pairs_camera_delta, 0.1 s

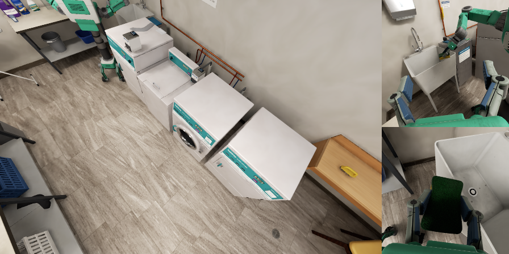R -1394 -2109 2294, -21 -38 90, 98 -12 18, 53. L -1829 -2115 2024, 95 -3 30, 16 89 -43, 116. Base. Camera 2276, 11 -43 -90

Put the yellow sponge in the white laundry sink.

R: position x=+0 y=+0 z=-1 rotation rx=+0.1 ry=+0.0 rz=+0.0 grip=-1 | L: position x=+0 y=+1 z=-1 rotation rx=+0.1 ry=+0.0 rz=+0.0 | base forward=+49 left=-15 turn_left=-0.8
